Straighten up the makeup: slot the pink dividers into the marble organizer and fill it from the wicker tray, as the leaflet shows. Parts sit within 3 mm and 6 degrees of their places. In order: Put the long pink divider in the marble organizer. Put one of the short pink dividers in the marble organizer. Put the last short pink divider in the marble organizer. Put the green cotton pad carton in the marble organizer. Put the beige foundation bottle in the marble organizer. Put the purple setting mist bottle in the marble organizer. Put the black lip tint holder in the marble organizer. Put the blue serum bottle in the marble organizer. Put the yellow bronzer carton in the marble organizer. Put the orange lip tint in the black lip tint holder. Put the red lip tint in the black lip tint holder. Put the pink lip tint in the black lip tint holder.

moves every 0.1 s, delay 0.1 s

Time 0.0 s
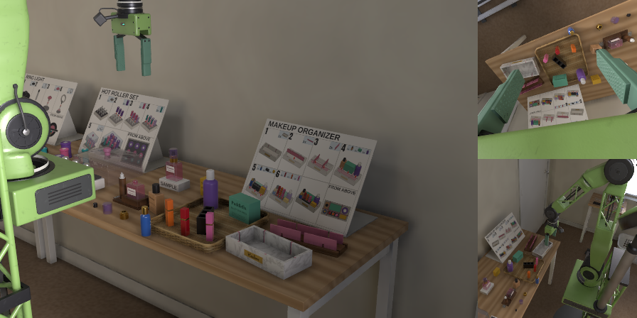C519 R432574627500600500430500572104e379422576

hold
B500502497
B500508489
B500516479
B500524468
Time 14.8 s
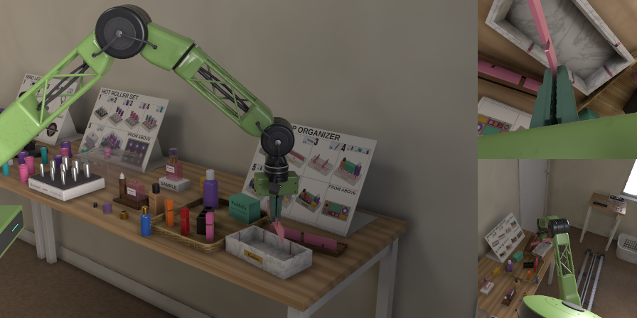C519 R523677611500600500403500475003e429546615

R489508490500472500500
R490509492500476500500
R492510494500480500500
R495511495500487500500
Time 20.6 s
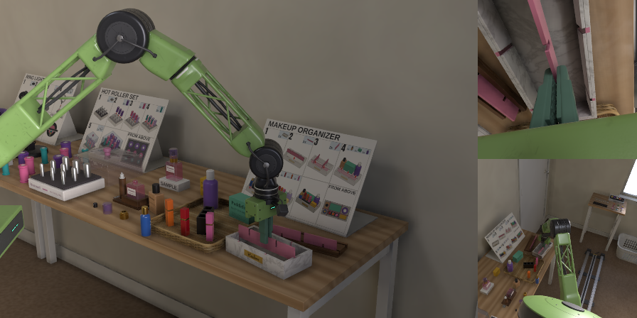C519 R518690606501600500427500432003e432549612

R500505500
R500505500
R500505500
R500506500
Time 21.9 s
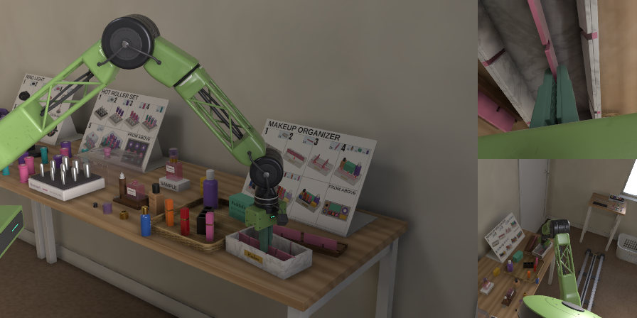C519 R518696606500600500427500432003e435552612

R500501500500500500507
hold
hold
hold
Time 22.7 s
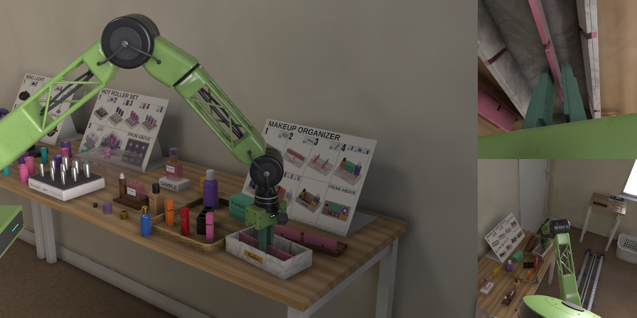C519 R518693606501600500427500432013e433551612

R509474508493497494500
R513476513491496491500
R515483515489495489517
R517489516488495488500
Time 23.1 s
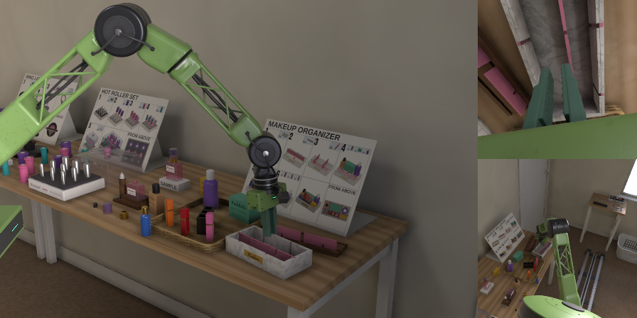C519 R523684611513598488431500428013e428545619

R517491516488495487500
R516494516489495487500
R515494515490495488500
R515496514490496489500
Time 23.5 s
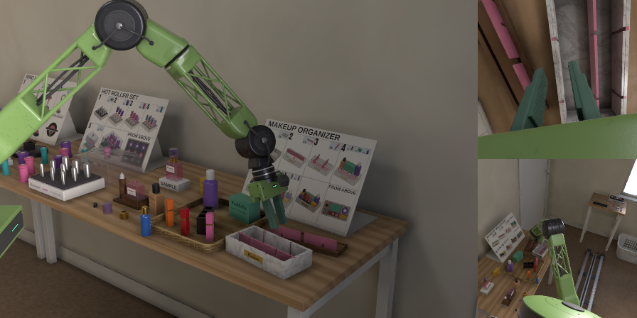C519 R529681617530592475436500423030e427543627

R514498513491496489500
R513498514492496489500
R512499513493496489500
R512501513493496490500
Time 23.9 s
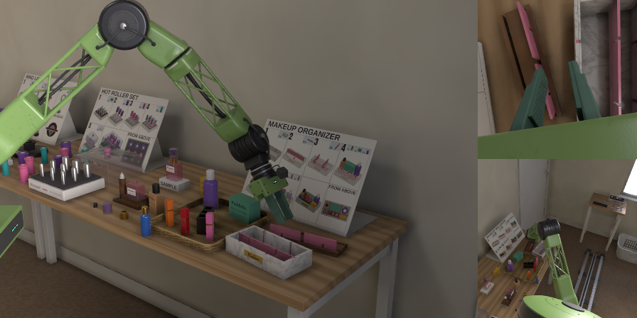C519 R536680623547581466441500419030e427544636

R512502512493496490500
R511502511493497491500
R509504510495498493500
R506505506497498495500
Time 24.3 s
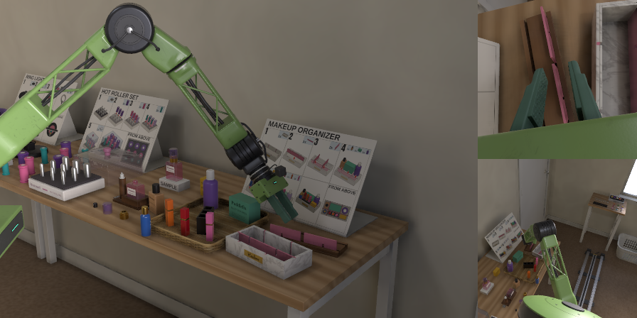C519 R540681628558571461445500417030e429548641

R503505503
hold
R500501500500500499500
hold
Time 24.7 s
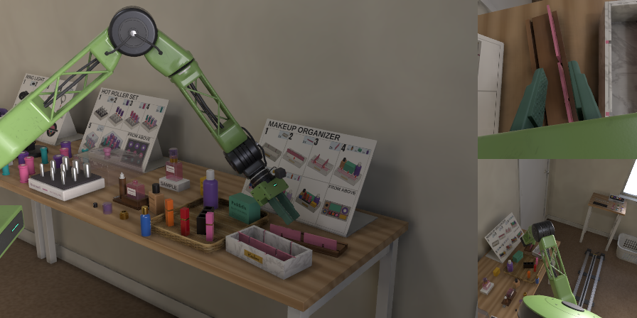C519 R541682629561569461446500416030e430549642

R500500500
hold
R500503500
R500510499499500501500
R501517499
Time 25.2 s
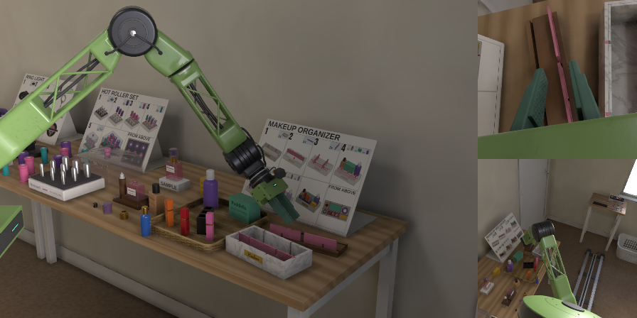C519 R541683629561569461446500416030e431550642

R501521500
R500518500
R500513500
R500507500
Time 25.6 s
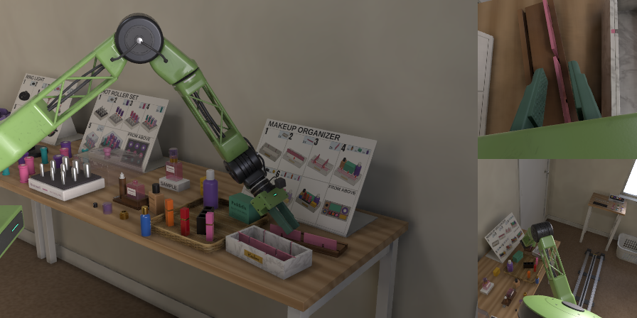C519 R541691629560569461446499416030e434554643

hold
hold
R499500500500500500470
hold
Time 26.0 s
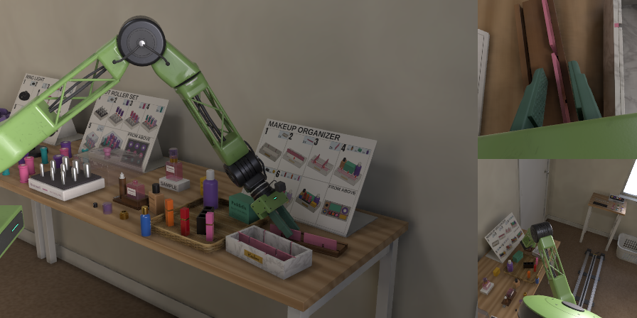C519 R541692629560569461446499416030e435555643

R500500500
hold
hold
hold
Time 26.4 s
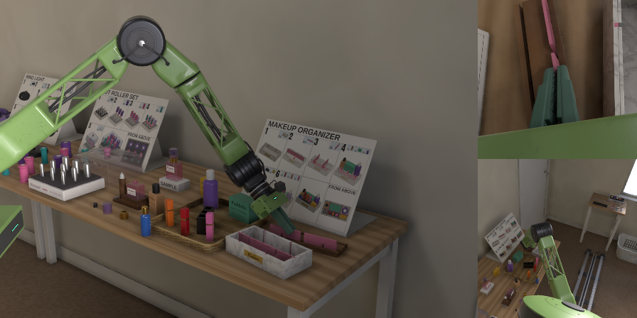C519 R541692629560569461446499416003e435555643

hold
hold
R500493500
R499485500500498500500
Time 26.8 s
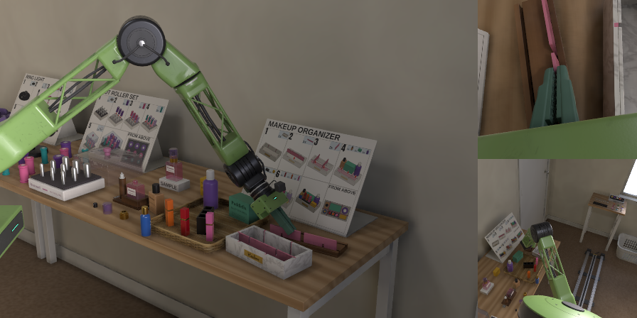C519 R541692629560569461446499416003e435555643

R494474499500492503500
R489469497501486507500
R485472496502481509500
R484481497503477510500
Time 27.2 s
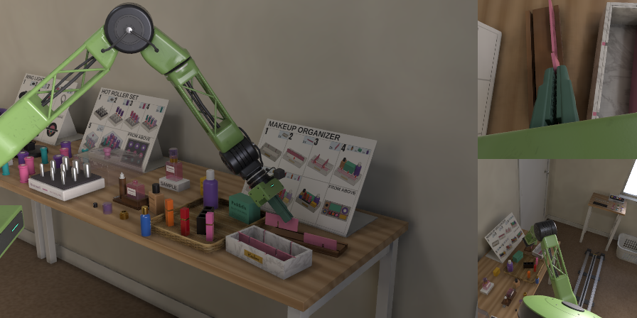C519 R537680628561574472462496407003e426543636

R483488498503474510500
R482489498504471508500
R484493498504476506500
R490498499503486503500
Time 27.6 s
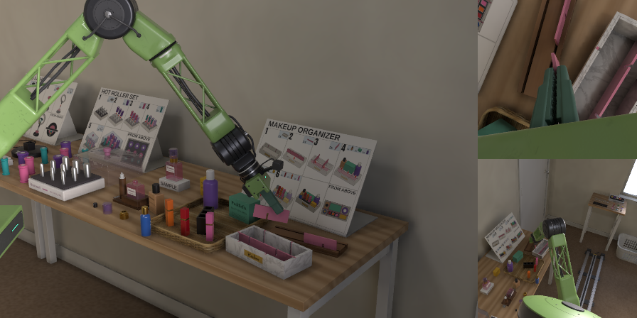C519 R530675627557582498499498400003e419535625

R496500500502492501500
R498500500501494500500
R497498499501495499500
R497500500501495499500
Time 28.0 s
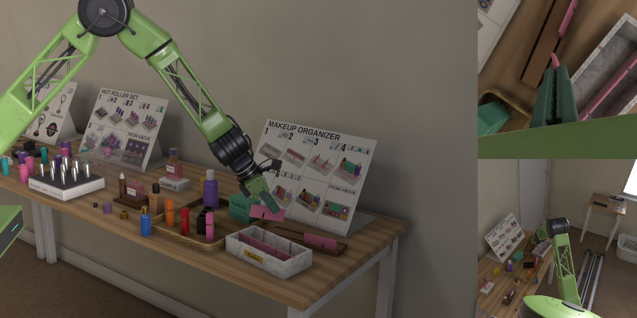C519 R529675627556583505509500400003e418534623

R497500499501495499500
R497500500501495499500
R497499500501495500500
R496499500501495500500
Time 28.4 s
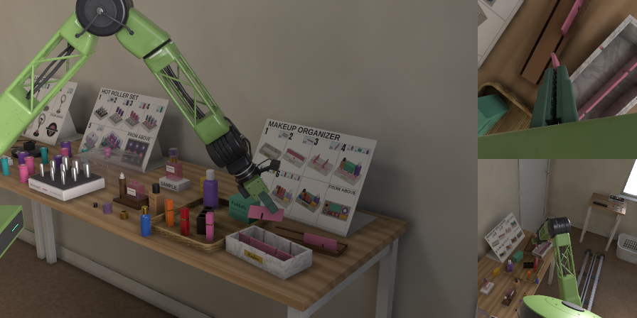C519 R527674627556582510517501401003e418534620

R496500499501495500500
R497499500501495500500
R495499499501491500500
R491499499503484498500
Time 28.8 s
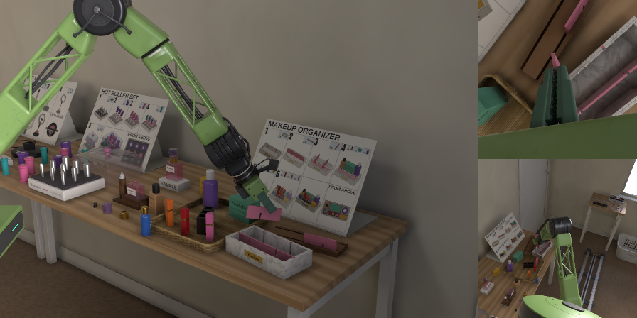C519 R526674627555582515524502403003e417533619

R487498499504479496500
R485499498505477493500
R484501498505476491500
R486506496504480490500
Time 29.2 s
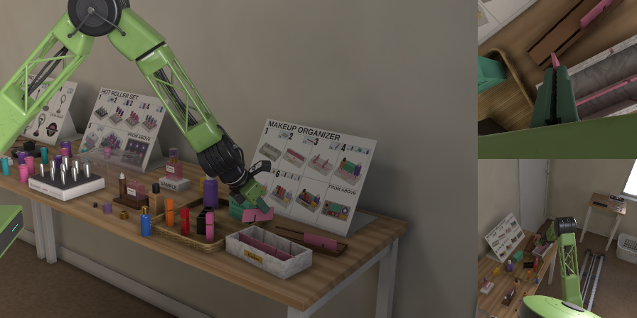C519 R520674626553575539556503417003e417534609

R488512497503485491500
R492514499502490494500
R496513499
R499510500
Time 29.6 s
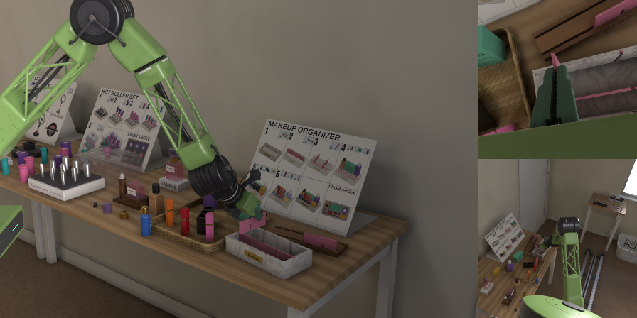C519 R516679625553569549568500427003e421538603

hold
hold
hold
hold
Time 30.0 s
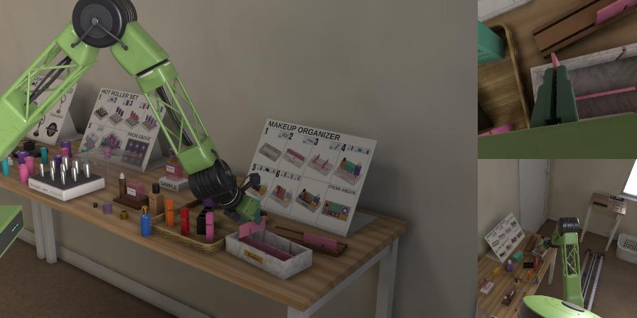C519 R516680625553569549568500427003e421538603

hold
R500502500
R500504501499500501500
R500506501
R499505500
